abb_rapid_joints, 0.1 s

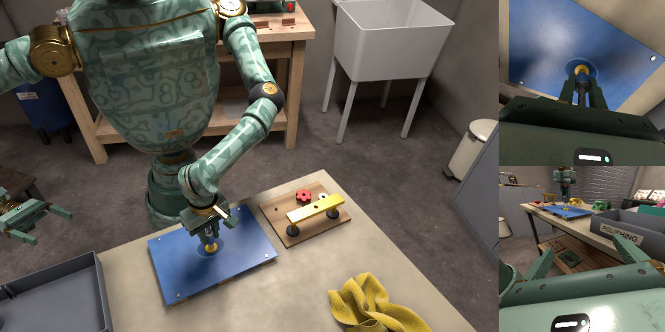R joints -1 78 -70 83 15 88 144, 267 -404 842, 71 70 -7, 69 -66 28, 110. L joints 76 1 -86 63 -141 101 43, 511 -24 874, 0 0 -100, 21 -98 0, 24. Torso joints 351. Base. Camera 1001 -131 1586, -66 30 -69, 43 90 -2
T_ROB_R: MoveAbsJ [-1.0,78.4,-69.9,83.3,14.7,88.0,143.9], vmax, fine, tool0;
T_ROB_R: g_MoveTo 110.0;
T_ROB_L: MoveAbsJ [75.9,0.6,-86.1,62.6,-141.2,101.0,43.4], vmax, fine, tool0;
T_ROB_L: g_MoveTo 24.5;
Set_torso [350.7];
Set_base [0.0,0.0,0.0];

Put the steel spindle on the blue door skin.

T_ROB_L: MoveAbsJ [75.4,0.5,-86.2,62.3,-141.3,100.5,43.5], vmax, fine, tool0;
T_ROB_L: g_MoveTo 0.0;
Set_base [0.1,-0.1,0.0];
